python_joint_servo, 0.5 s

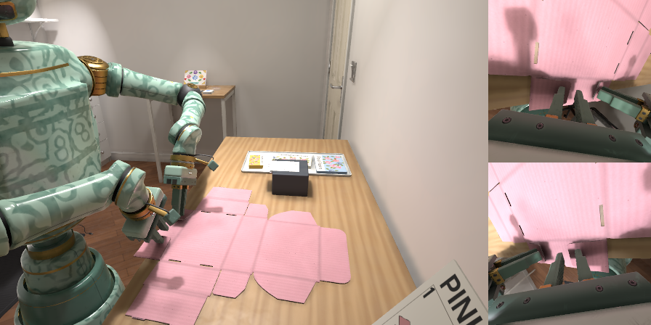R joints 76 35 -91 107 98 -67 85, 420 -34 32, -2 47 -88, 4 -88 -47, 22. L joints 76 41 -91 112 94 -64 91, 416 62 32, 3 -47 -88, 4 -88 47, 20. Torso joints 331. Base. Camera 790 -547 474, -26 88 -40, 96 28 -3
right.servo_j([1.324, 0.612, -1.581, 1.874, 1.714, -1.164, 1.490])
right.gripper.move(0.022)
left.servo_j([1.320, 0.714, -1.596, 1.962, 1.638, -1.119, 1.581])
left.gripper.move(0.020)
torso.move(0.331)
base.move(0.000, 0.000, 0.000)

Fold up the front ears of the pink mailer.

right.servo_j([1.589, 0.578, -1.657, 1.860, 1.946, -1.489, 1.662])
right.gripper.move(0.032)
left.servo_j([1.589, 0.689, -1.660, 1.959, 1.906, -1.467, 1.745])
left.gripper.move(0.032)
